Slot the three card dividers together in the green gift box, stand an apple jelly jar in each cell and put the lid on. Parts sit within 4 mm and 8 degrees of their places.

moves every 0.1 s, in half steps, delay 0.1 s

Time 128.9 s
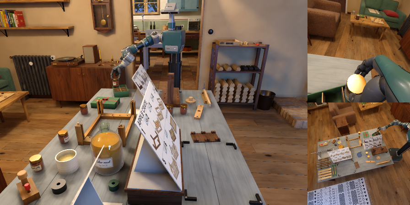C524 R415633689485591462407500537042t515518624i524575626m506575625r490543556l478542551e433592780

R503508502
R503510502
R502510501
R502510501
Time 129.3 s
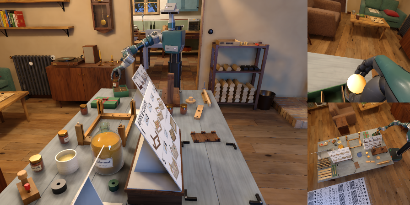C524 R415635689486591462407500537042t515518624i524575626m506575625r490543556l478542551e433593781

R503508500
R504508501e500498500
R503508502
R500508503
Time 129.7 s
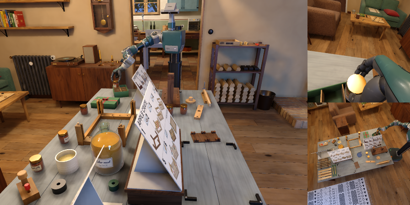C524 R416638689486591462407500537042t515518624i524575626m506575625r490543556l478542551e434593780

R502510501
R504510501
R503510502
R503508502
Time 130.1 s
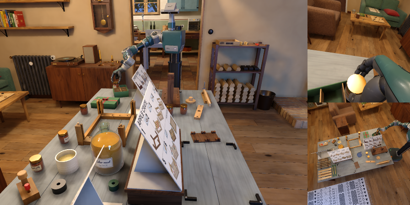C524 R416640689485591462407500537042t515518624i524575626m506575625r490543556l478542551e434594780

R502508501
R504510501
R503510502
R503508502
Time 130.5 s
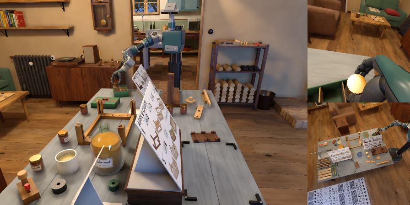C524 R416643689486591462407500537042t515518624i524575626m506575625r490543556l478542551e434595780

R502508501
R502508501
R502508501
R503508500
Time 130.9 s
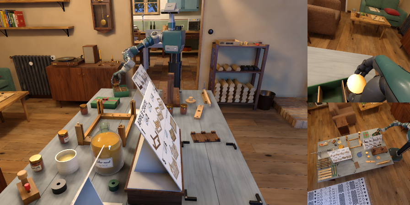C524 R415645689485591462407500537042t515518624i524575626m506575625r490543556l478542551e435596781

R504506501
hold
hold
R502498501500500500500
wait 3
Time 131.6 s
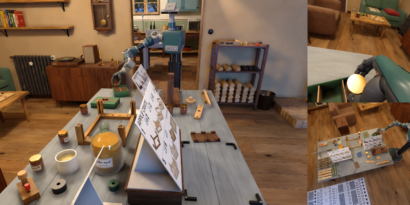C524 R415646689485591462407500537043t515517624i524575626m506575625r490543556l478542551e435596780

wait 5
Rt501512498i499493499m500494499
Rt500502500i500499500m500499500
Rt500499500i500501500m500501500
Rt500499500i500502500m500502500
Rt500499500i500502500m500502500
Rt500498500i500503500m500503500
Rt500493500i500508500m500507500r500499502l500499502
Rr500499504l500499503
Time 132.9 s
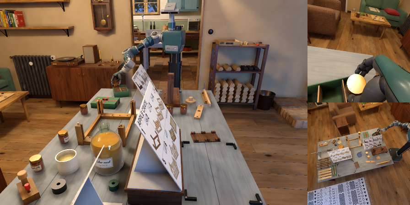C524 R416646689485591462407500537049t515514624i524579626m506579625r490543556l478542551e435596781

Rt500496500r500497505l501498505
Rr500499506l500499503
R502490501i500500499l500500503
R502474501r500501503l500500502
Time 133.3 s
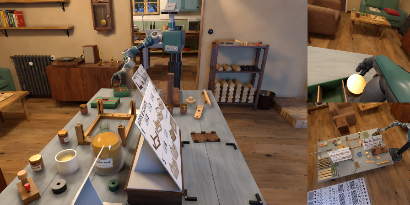C524 R415646689485591462407500537060t515509624i524585626m506584625r490540563l478540556e435596781

R504452498r500500502
R505430493l500500501
R507410487500496500500r500499501l500500501
R509400477500490500500e487462483
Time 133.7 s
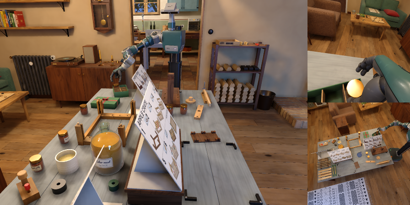C524 R416635688485591462407500537060t515509624i524585625m506584625r490541565l478540558e434594780

R512398467500484500500r500500501l501499501
R514400460500482500500l501499501
R516400457500482500500
R514400456500484500500
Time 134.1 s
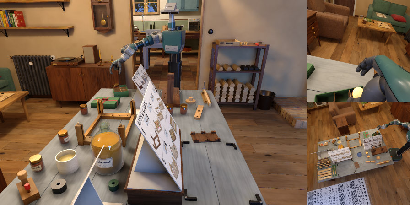C524 R418615681490591461403501526060t515509624i524585625m506584625r490540566l479539559e432587775

R514400456500484500500e503456458
R514402456500482500500
R515404459499480502500
R514416463499482502500
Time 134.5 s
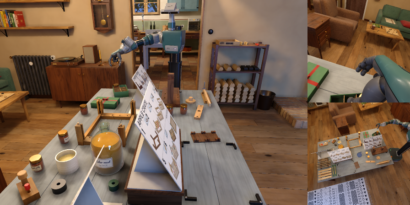C524 R421595672495591460401501514060t515509624i524585625m506584625r490540566l479539559e433578767

R512430469499486502500
R509448477500490500500
R508464486500494500500
R503482495
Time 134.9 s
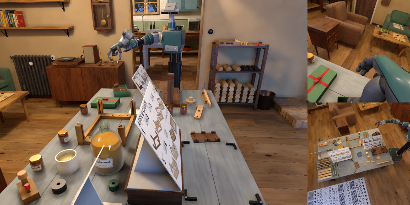C524 R423582666499591460400500505060t515509624i524585625m506584625r490540566l479539559e435572761

hold
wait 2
R504498501
R504500501
hold
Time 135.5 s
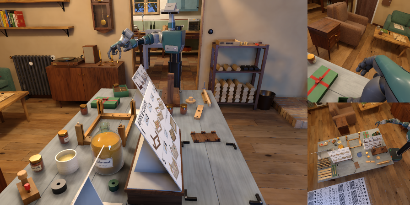C524 R423581666499591459400500504060t515509624i524585625m506584625r490540566l479539559e435571760

hold
hold
B501501502
B504503510
B508507524
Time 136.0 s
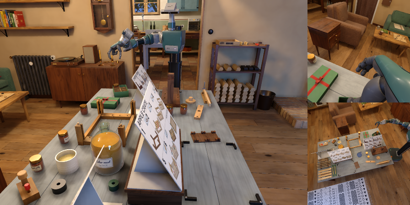C524 R424581665499591459400500504060t515509624i524585625m506584625r490540566l479539559e435571759

B513512540
B518516554
B522520564
B524522572
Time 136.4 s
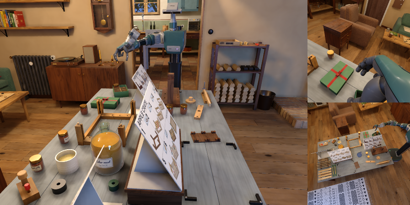C524 R444581643504591460400500492060t515509624i524585625m506584625r490540566l479539559e443571742

B525524576
B526524578
B526524577
B524523573
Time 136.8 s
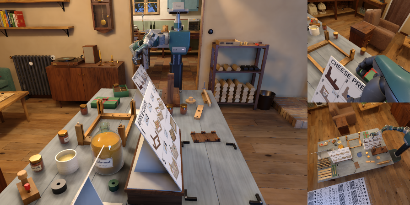C524 R485581611512591461404500471060t515509624i524585625m506584625r490540566l479539559e462571708

B521521565
B518517555
B514513543
B510508529
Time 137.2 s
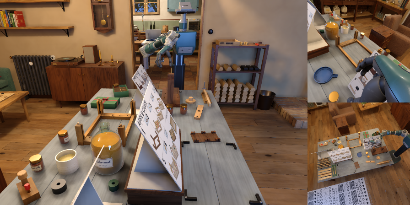C524 R525581591519591464411500454060t515509624i524585625m506584625r490540566l479539559e486571681

B505504513
hold
hold
hold
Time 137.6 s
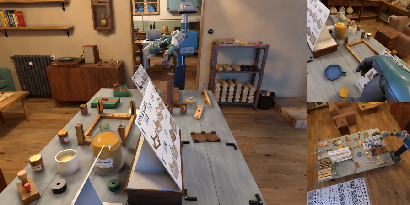C524 R533581588520591465413500451060t515509624i524585625m506584625r490540566l479539559e494571675

hold
hold
hold
hold
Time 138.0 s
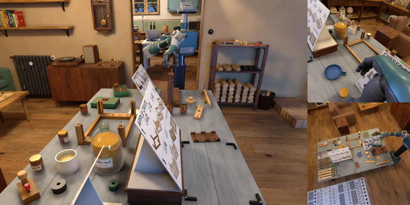C524 R533581588520591465413500451060t515509624i524585625m506584625r490540566l479539559e494571675

hold
R509514491
R515532476
R524554460
R529566452
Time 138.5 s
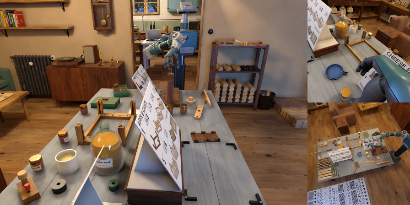C524 R535585585520591465413500451060t515509624i524585625m506584625r490540566l479539559e496572674

R533578450
R535584451
R536592457e550524489
R537594465497498500500
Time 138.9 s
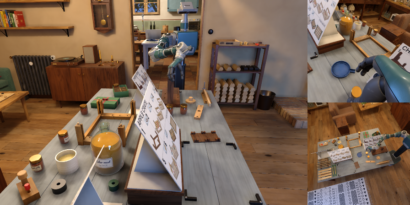C524 R541602574520592465413501451060t515509624i524585625m506584625r490540566l479539559e505577671

R537596482
R538598498
R536590508
R530576514
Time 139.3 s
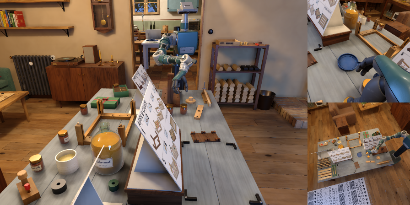C524 R549622570520591465413500450060t515509624i524585625m506584625r490540566l479539559e514584670

R521558512
R513542509
R507522505
R502506504
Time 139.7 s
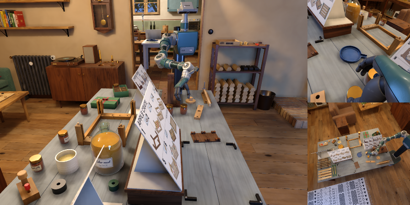C524 R553633572520591465413500450060t515509624i524585625m506584625r490540566l479539559e517590672

hold
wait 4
R500496503
hold
hold
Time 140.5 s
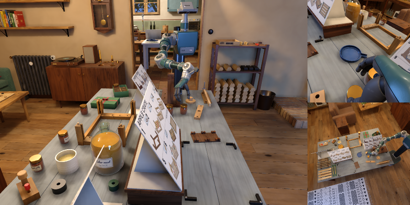C524 R553633572520591464413500450060t515509624i524585625m506584625r490540566l479539559e517591672

hold
R502514511
R502532518e494510505
R503548517
R501550508
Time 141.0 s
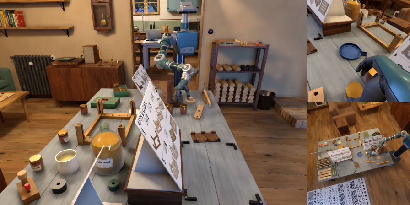C524 R553638574520591464413500450060t515509624i524585625m506584625r490540566l479539559e516592673

R504546505502498501500
R502532504
R500518503
hold
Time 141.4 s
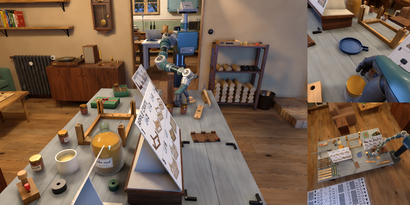C524 R553646575520592465414500450060t515509624i524585625m506584625r490540566l479539559e518595674

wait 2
Rt500506500i500494500m501494500
R503498502t500512500i500488500m501489500
Rt500512500i500487500m500488500
R502500504t500511500i500488500m500488500
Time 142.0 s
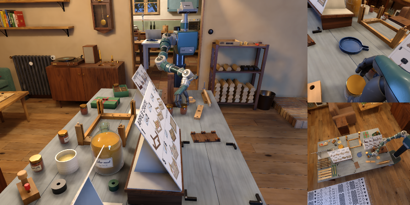C524 R553647574520592465414500450049t515514624i524579625m507579625r490540566l479539559e518595674

R500500503t501503499i499500500m500499499
Rt501512498i499498499m500497498r500500497l500500498
R503502502500502500500t502520496i498494499m499493497
R500500503i499492498r500500497l501500497
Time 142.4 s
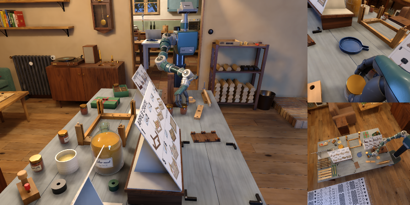C524 R553647575520591465414500450044t515517624i524576625m507575625r490540566l479539559e518595674

Rt501520496i499489498m500489497r500500497
Rt501520496m500488497r500500497l501501498
R500496503m500489497r500500497l500500498
R500480503r500500497l500500498
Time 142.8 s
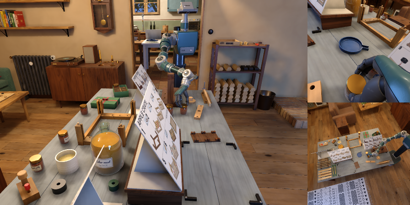C524 R553647574520591465413500450042t515518624i524575625m506575625r490540562l479540556e518595674

R500456503
R502428501r500501497l500501498
R503410502
R502398504e485460487
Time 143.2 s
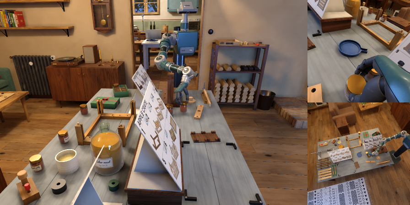C524 R553640575520591465413500450042t515518624i524575625m506575625r490540559l479540553e516593673

R501392506500498500500r499501499l500501498e482456487
R495392511500494500500e471456492
R486394520500486500500
R478398531500478500500r500501499
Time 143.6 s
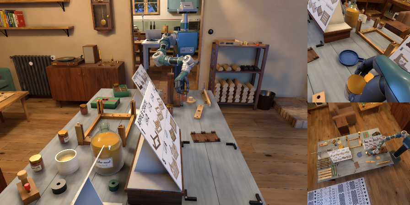C524 R552619575521591465414500449042t515518624i524575625m506575625r490542557l478541551e512585671

R473400537500472500500
R471404541500472500500
R471404541500472500500e439466520
R471406541500472500500e439462523
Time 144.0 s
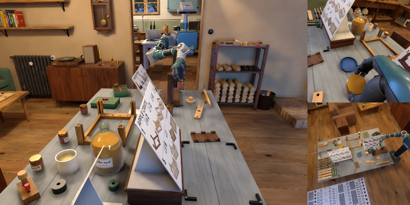C524 R547599582526591469424500435042t515518624i524575625m506575625r490542556l478541551e499579674

R470406542500470500500
R470406542500468500500
R471406541500466500500
R474416536501470498500
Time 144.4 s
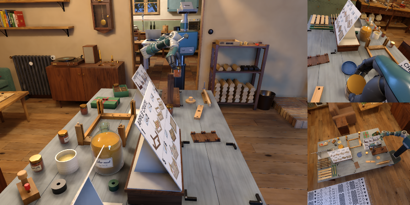C524 R540580590532591475439499420042t515518624i524575625m506575625r490542556l478541551e488572678

R478426531501474498500
R484446523500482500500
R487460518500488500500
R496480512500494500500
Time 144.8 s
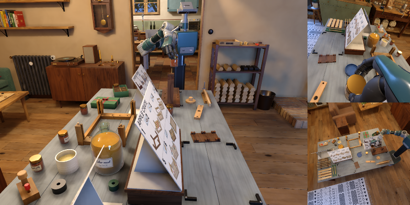C524 R535565596537591481455500411042t515518624i524575625m506575625r490542556l478541551e482567681

hold
hold
hold
hold
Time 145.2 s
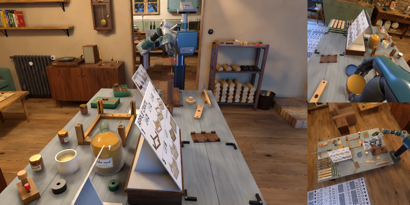C524 R535563598537591483458500409042t515518624i524575625m506575625r490542556l478541551e481566682

hold
B497496498
B493489493
B487480488
B483472483
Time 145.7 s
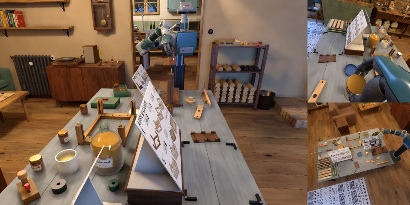C524 R531563599537591482457500410042t515518624i524575625m506575625r490542556l478541551e479566683

R497496505 B478465479
B474459476
B471455474
B469452472
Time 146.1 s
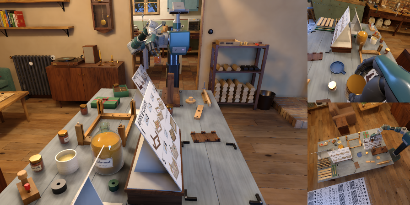C524 R503563609536591480451500413042t515518624i524575625m506575625r490542556l478541551e459566695

B468450470
B467450470
B468451471
B470454472
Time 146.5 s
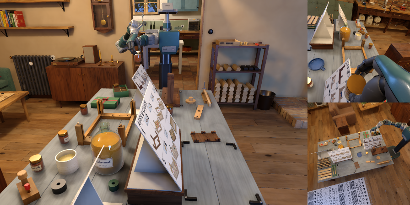C524 R468563625534591477444500417042t515518624i524575625m506575625r490542556l478541551e432566714

B473457474
B476462477
B480468481
B484476486
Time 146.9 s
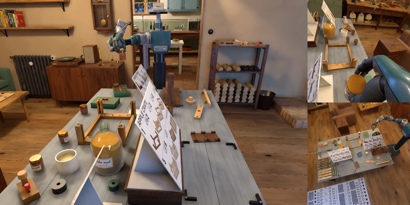C524 R439563641533591475438500421042t515518624i524575625m506575625r490542556l478541551e409566733

B490484490
B495492495
hold
hold
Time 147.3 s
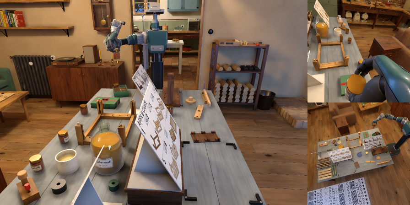C524 R430563647532591474436500423042t515518624i524575625m506575625r490542556l478541551e400566741

hold
hold
hold
hold
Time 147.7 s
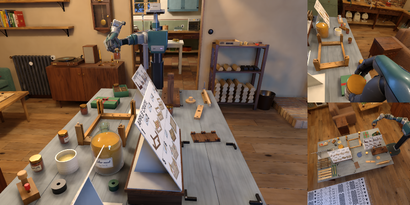C524 R430563647532591474436500423042t515518624i524575625m506575625r490542556l478541551e400566742

hold
hold
R499516512
R495538524
R489564536
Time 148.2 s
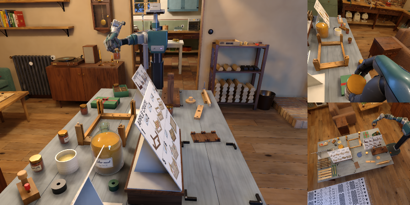C524 R430564647532591474436500423042t515518624i524575625m506575625r490542556l478541551e399566742

R487576542
R485590546
R485594548
R485596548
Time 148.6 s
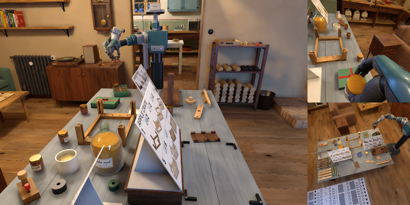C524 R427580655532591473436500423042t515518624i524575625m506575625r490542556l478541551e393573754

R484596550500498500500e473506576
R484598550
R484598550
R487596550
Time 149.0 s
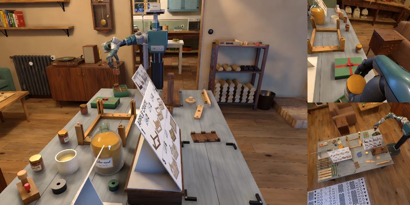C524 R423600664532591474437500423042t515518624i524575625m506575625r490542556l478541551e387576770

R486594547t500521496i498489498m500490498r500501500
R488590538
R491580526
R497562515
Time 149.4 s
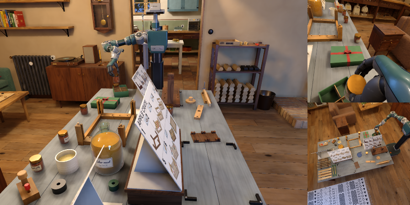C524 R419620673532591474437500423042t513518624i523574625m506575626r490543556l478541551e384576781

R500542507
R502522504
Rt503521496i499490498
hold
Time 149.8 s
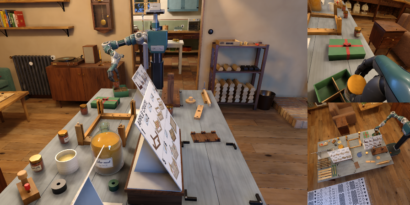C524 R419630675532591474437500423042t513518624i523574625m506575626r490543556l478541551e384577783

hold
R502498501502500501500
R502504501503500502500
R502508501503500502500
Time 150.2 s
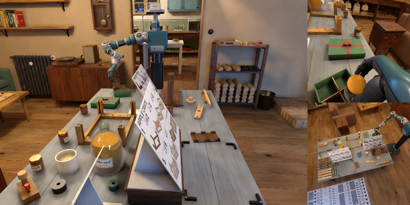C524 R418630675532591474437500423042t513518624i523574625m506575626r490543556l478541551e384578783

R502510501
R502510501
R502510501
R502510501
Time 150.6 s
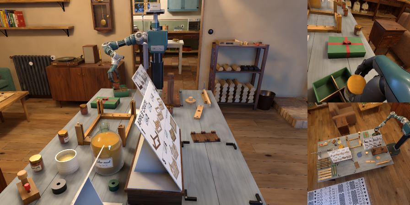C524 R418633675531592475437501423042t513518624i523574625m506575626r490543556l478541551e385579782

R503508502t504521496
R503508502
R503508502
R500510503
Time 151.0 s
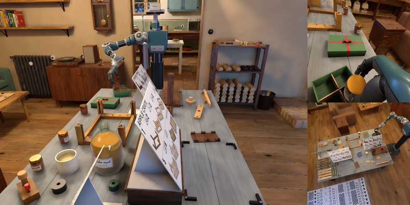C524 R419635675531592475437501423042t515517624i523574625m506574626r490543556l478541551e385580782

R502510501
R503510502
R503510502
R500510503
